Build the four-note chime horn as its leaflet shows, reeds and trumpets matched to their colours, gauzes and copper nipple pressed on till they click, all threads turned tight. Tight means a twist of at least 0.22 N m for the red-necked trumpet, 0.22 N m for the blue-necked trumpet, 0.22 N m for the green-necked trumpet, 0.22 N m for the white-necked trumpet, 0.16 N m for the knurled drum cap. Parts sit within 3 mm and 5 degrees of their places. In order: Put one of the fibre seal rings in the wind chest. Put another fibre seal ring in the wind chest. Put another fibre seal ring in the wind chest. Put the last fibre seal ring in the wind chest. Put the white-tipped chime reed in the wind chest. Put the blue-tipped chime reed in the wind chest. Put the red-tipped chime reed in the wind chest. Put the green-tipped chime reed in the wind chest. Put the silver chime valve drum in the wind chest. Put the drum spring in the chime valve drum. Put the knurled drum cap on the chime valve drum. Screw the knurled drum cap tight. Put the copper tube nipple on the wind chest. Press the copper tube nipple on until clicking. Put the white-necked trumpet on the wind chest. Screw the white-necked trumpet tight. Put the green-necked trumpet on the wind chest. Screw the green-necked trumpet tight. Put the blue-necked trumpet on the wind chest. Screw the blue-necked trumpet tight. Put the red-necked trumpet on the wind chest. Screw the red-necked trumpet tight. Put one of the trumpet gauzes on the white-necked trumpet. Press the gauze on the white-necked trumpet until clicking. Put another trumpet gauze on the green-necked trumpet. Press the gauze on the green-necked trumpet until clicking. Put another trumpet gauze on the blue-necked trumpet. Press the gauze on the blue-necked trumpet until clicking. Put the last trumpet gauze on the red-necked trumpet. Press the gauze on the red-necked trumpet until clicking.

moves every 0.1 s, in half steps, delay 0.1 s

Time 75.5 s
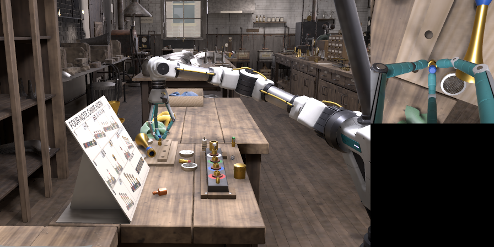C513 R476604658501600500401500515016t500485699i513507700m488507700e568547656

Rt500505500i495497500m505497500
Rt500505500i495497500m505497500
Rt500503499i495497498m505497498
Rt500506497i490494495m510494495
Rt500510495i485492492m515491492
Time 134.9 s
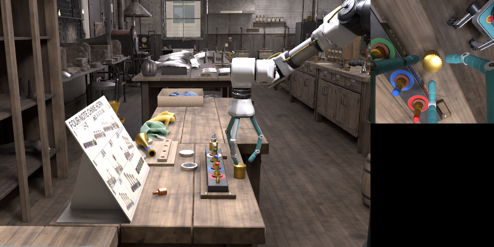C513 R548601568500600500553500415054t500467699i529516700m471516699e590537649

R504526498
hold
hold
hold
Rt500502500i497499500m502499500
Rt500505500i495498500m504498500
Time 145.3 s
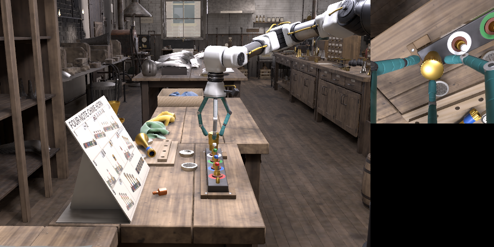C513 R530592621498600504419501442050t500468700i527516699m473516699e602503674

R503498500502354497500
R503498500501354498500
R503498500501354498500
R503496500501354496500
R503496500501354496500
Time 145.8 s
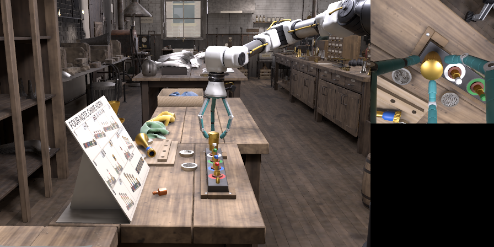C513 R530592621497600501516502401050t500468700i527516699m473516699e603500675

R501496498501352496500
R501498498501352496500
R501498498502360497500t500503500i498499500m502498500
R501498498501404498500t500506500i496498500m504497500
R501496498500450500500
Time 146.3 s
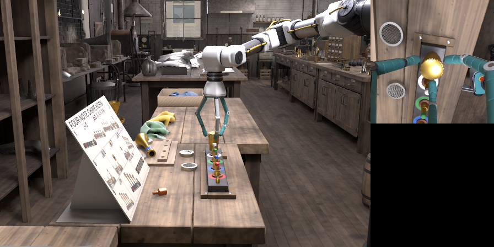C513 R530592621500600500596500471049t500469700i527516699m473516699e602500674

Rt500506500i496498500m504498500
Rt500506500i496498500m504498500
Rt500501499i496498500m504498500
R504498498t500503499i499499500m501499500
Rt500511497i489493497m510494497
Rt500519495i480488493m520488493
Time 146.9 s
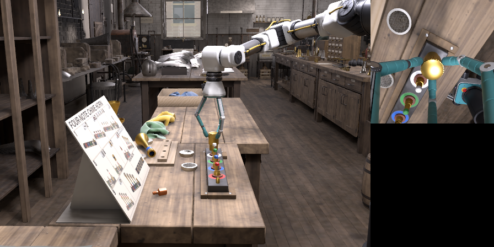C513 R530592621500600500600500492038t500475700i522513700m478513700e602500674

Rt500523493i474485490m526485490
R504496498500508500500
R504496498500550500500t500522493
R504496498500598500500
R504498498500632500500m524485490
R504498498500644500500
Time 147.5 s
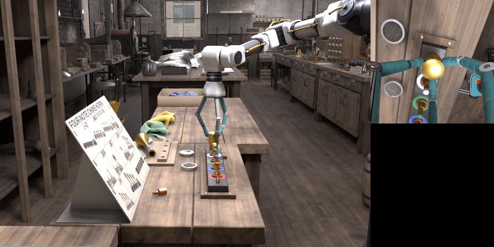C513 R529592621500600500590500457035t500477699i521512699m480512699e602500674

R504496498500646500500
R504496498500646500500
R504496498500646500500
R504496498500648500500
R504496498500648500500
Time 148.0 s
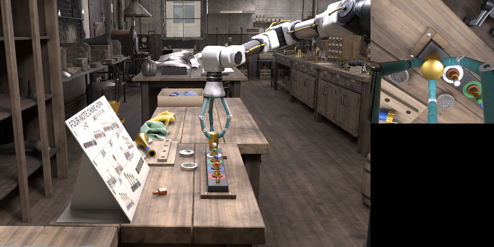C513 R529592621500600500502500400035t500477699i521513699m480512699e603501674

R504496498500648500500e502498501
R504496498500646500500i475484490
R504496498500646500500
R504496498500646500500
R504496498500648500500
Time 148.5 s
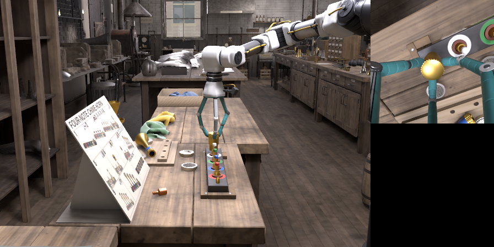C513 R530592621500600500411500454035t500477699i521513699m480512699e603502674

R502496497500648500500
R502496497500648500500
R502496497500646500500
R502496497499646502500
R502496497500646500500t500521493m523483490e500492503
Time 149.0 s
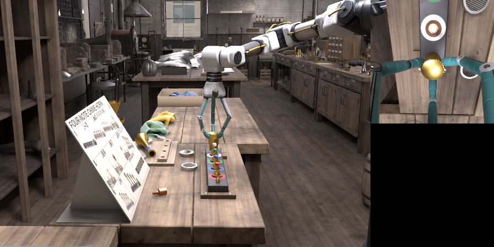C513 R530592621501600500420500560035t500477699i521513699m480512699e603503674

R504496498500648500500
R502496497500648500500
R504496498500640500500
R504496498500598500500
hold
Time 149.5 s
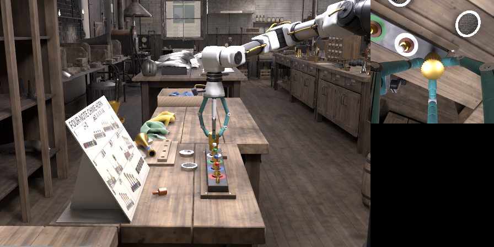C513 R530592621500600500516500599035t500477699i521513699m480512699e603502674

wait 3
Rt500516496i480487493m518488494
Rt500505499i493496498m506496498
Rt500499500i501500500m499500500
Rt500499500i501501500m499500500
Rt500499500i501501500m498501500
Rt500498500i501501500m498501500
Rt500494500i504502500m495503500
Ri504502500m495502500
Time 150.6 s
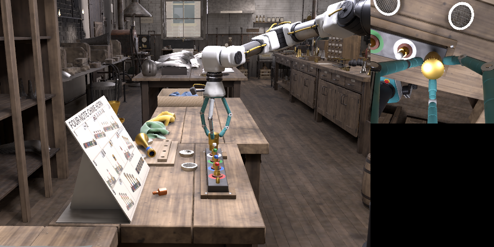C513 R530592621500600500528500596041t500474699i524514700m478514699e603502674

hold
Rt500499500i501500500
R501498498502492501500
R501498498502452501500
R501498498500404500500
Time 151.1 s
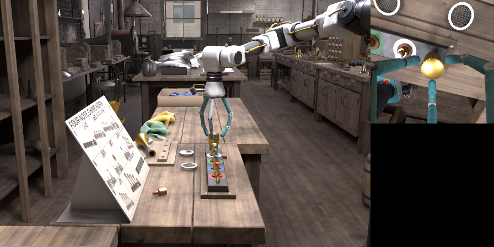C513 R530592621500600500527500596051t500469699i528516700m473516699e603502674

R503496500500370500500
R503496500500356500500
R504498498500354500500
R504498498500354500500
R504498498500354500500
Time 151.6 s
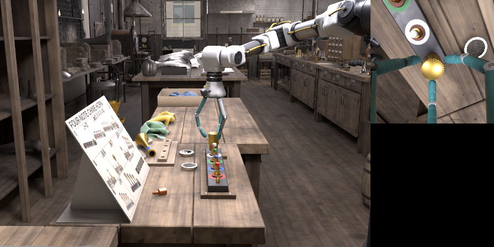C513 R530592621500600500442500581051t500469699i528516700m473516699e603502674

R503496500500352500500
R501496498500352500500
R501496498500354500500
R501498498500354500500
R504498498500354500500
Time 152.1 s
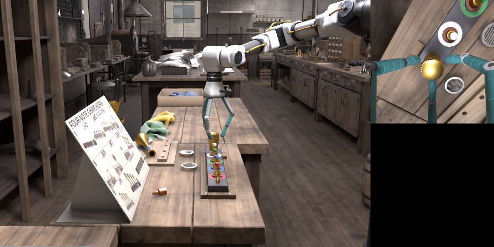C513 R530592621500600500401500483051t500469699i528516700m473516699e603501674

R504498498500352500500
R504498498500352500500
R501498498500352500500
R501496498500354500500
R501496498500354500500
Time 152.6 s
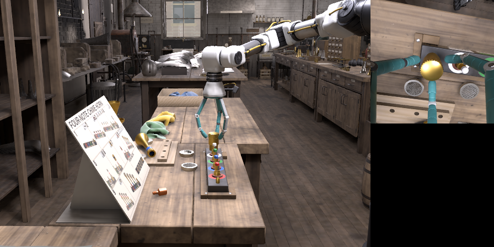C513 R530593621500600500472500404051t500469699i528516700m473516699e602501674

R504496498500354500500
R504498498499354502500
R504498498499354502500
R503498500499352502500
R501496498502360501500t500503500i497499500m502499500
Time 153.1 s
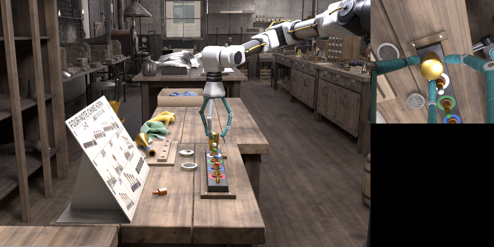C513 R530592621500600500574499433051t500469699i528516700m473516699e602501674

R501496498502402501500t500505500i495498500m504498500
Rt500505500i495498500
Rt500505500i496497500m504498500
Rt500505500i496497500m504498500
Rt500500499i496497500m504498500
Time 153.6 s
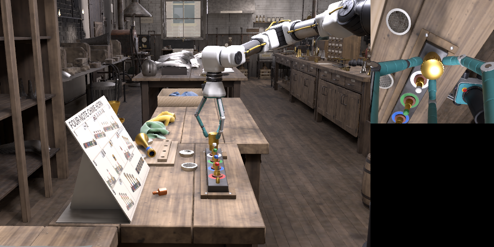C513 R530592621500600500600500492040t500474700i523514700m477514699e602501674

R504498498500500500500t500502500i499499500m501499500
Rt500510497i489494496m510494497
Rt500518495i480488492m519489493
Rt500523492i474485489m526485490
R504496498500508500500t500522493i475485490m525485490
R504496498500550500500
R504496498500596500500
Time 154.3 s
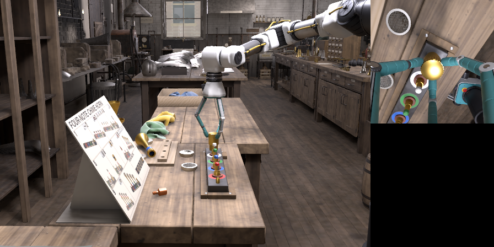C513 R530593621500600500600500491035t500476699i520512699m480513699e602500674

R504496498500630500500t500521494
R504496498500642500500
R504496498500646500500
R504496498500648500500
R504496498500648500500m524483490
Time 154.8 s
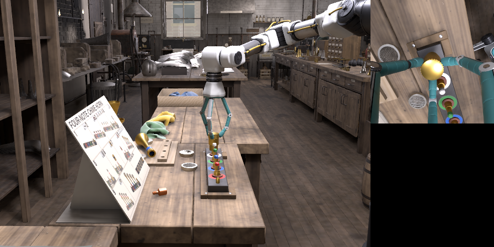C513 R530593621500600500555500417035t500476699i520512699m480513699e602501674

R504496498500648500500
R504496498500646500500
R504496498500646500500e500496500
R504496498500648500500
R504496498500648500500
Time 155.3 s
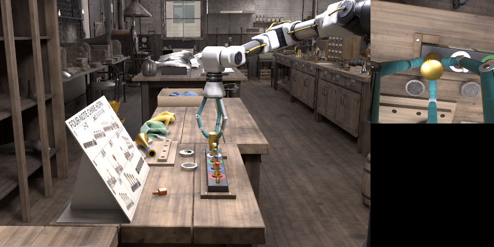C513 R530593621500600500449500414035t500476699i520512699m479512699e603501674

R504496498500648500500
R504496498500646500500
R504496498500646500500
R504496498500646500500
R504496498500648500500
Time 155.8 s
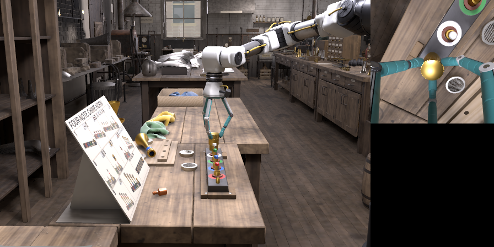C513 R530593621500600500400500508035t500477699i520512699m480513699e603502674

R504496498500648500500
R504496498500648500500
R504496498500648500500
R504496498500646500500
R504496498500638500500t500520494i474485490m523482490
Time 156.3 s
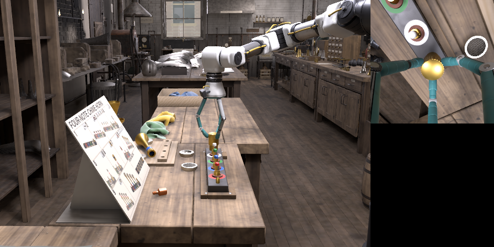C513 R530593621500600500464500593035t500477699i521512699m480513699e603503674

R504496498500598500500
hold
hold
hold
hold
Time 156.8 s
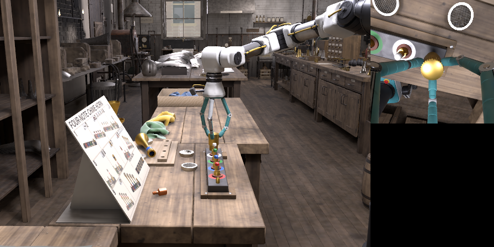C513 R530593621500600500529500596035t500476699i520512699m480512699e603504674

Rt500515496i480489493m518486493
Rt500505499i493496498m506495498
Rt500499500i501500500m499500500
Rt500499500i501501500m499501500
Rt500499500i501501500m498501500
Rt500498500i501501500m498501500
Rt500495500i504502500m495502500
Rt500495500i505503500
Ri503502500
hold
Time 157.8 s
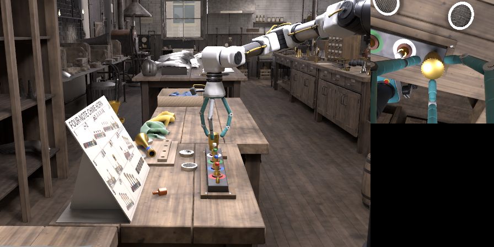C513 R530593621500600500528500596049t500469699i527516699m474516699e603504674

R501498498500492500500m499500500
R501498498500452500500
R503498500500406500500
R503496500499374502500
R504496498499362502500
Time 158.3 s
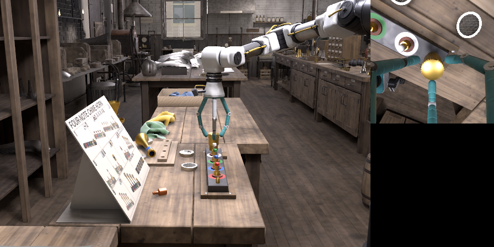C513 R530593621501600500494500600051t500469699i528516699m473516699e603504674

R502496497500360500500
R502498497502358501500
R501498498500358500500
R503498500500358500500
R503496500500358500500
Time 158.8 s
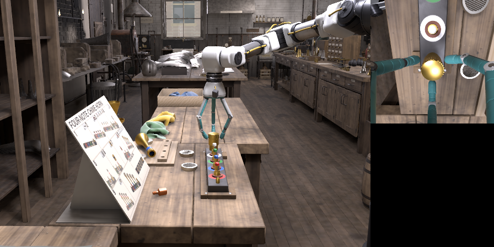C513 R530593621500600500409500542051t500469699i528516699m473516699e603503674

R503496500500358500500
R501496498500358500500
R503498500500358500500
R503498500500358500500
R504498498500358500500
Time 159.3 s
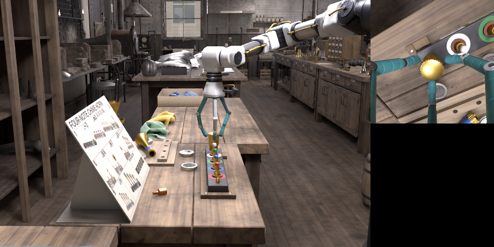C513 R530593621500600500420500440051t500469699i528516699m473516699e603502674

R504496498500358500500
R502496497500358500500
R501496498500358500500
R501498498499358502500
R503498500499358502500
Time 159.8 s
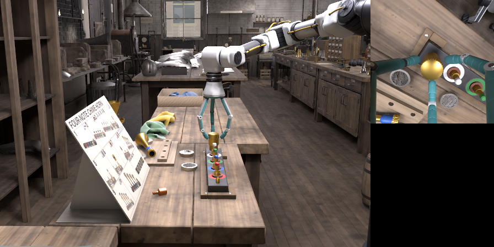C513 R530593621501600500516500401051t500469699i528516699m473516699e602502674

R503498500502366501500t500502500i498498500m502499500
R504496498502406501500t500504500i496497500m504498500
R502498497500452500500t500504500
R502496497500484500500t500504500i496498500m504498500
Rt500504500i496498500m504498500
